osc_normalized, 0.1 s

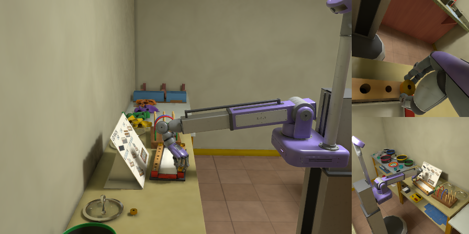R 642 50 902, 0 0 -100, -82 57 0, 26, tips 15 26 122, 24 67 123, 6 67 123, -9 31 78, -18 32 70. Base. Camera 713 1623 1659, -2 -96 -29, -100 2 2

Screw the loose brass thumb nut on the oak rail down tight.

[0.000, 0.000, 0.000, 0.000, 0.000, -0.250, 0.81, 0.001, 0.013, -0.003, 0.000, 0.000, 0.000, 0.000, -0.006, -0.001, 0.000, 0.000, 0.000, 0.007, 0.000, -0.001, 0.000, 0.000, 0.000]
